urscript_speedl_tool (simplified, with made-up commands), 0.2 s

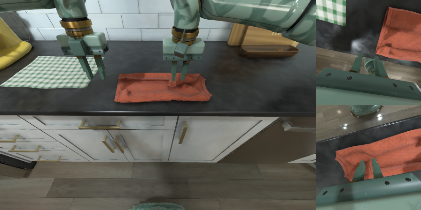R 71 258 345, 0 100 0, -100 0 0, 21. L -204 240 331, 0 99 -14, 100 0 0, 33. Base. Head 0 50. Camera 508, 0 77 64, 100 0 0

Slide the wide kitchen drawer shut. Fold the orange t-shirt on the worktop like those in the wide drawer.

right: speedl(in_tool([0.000, 0.000, 0.000, 0.00, 0.00, 0.00]), a=5)
right: rq_move(206)
left: speedl(in_tool([0.000, 0.000, 0.000, 0.00, 0.00, 0.00]), a=5)
left: rq_move(179)
set_base([0.094, -0.013, 0.01])
set_head([0.00, 0.00])
